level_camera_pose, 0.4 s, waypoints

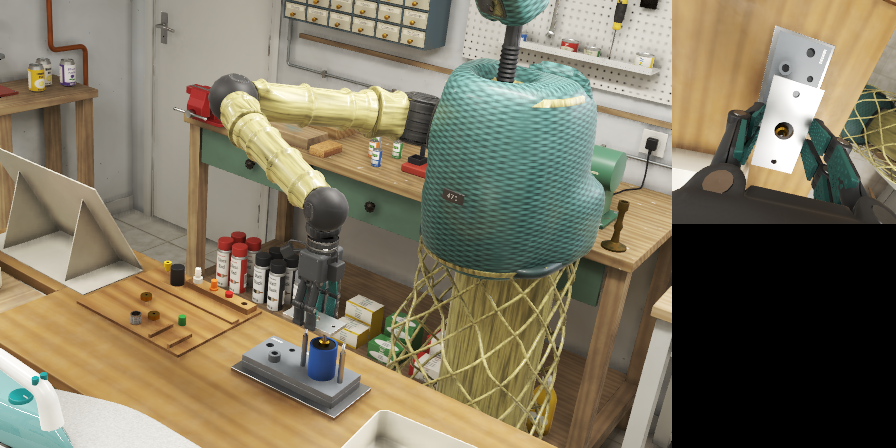R 38 865 1551, -1 100 1, 57 0 82, 58. Camera 1042, 4 39 92, 100 -9 0
R509716638499600501557500582058

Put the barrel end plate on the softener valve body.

R516720635499600500557500582050
